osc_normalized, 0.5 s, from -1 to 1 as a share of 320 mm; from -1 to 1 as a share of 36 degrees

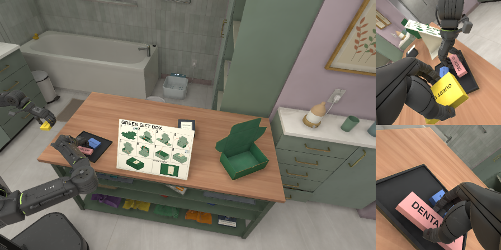R 496 31 46, 6 4 -100, 88 48 7, 30, tips 13 11 104, 17 53 106, 3 53 105, -11 52 102, -23 48 92. L 429 203 173, 7 -12 -99, -53 84 -14, 46, tips 13 -6 105, 17 -64 106, 4 -64 106, -11 -65 102, -23 -60 92. Base. Camera 235 -915 1074, 59 41 -70, 63 -77 8

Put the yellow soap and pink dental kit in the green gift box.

[-0.077, -0.166, 0.250, 0.056, -0.102, 0.026, 0.62, 0.000, 0.000, 0.000, 0.001, -0.004, -0.002, 0.000, 0.000, 0.000, 0.000, 0.000, 0.000, 0.000, 0.000, 0.000, -0.001, 0.000, 0.001, 0.000, 0.000, 0.000, 0.23, 0.000, 0.000, 0.000, 0.000, 0.000, 0.000, 0.000, 0.000, 0.000, 0.000, 0.000, 0.000, 0.000, 0.000, 0.000, 0.000, 0.000, 0.000]
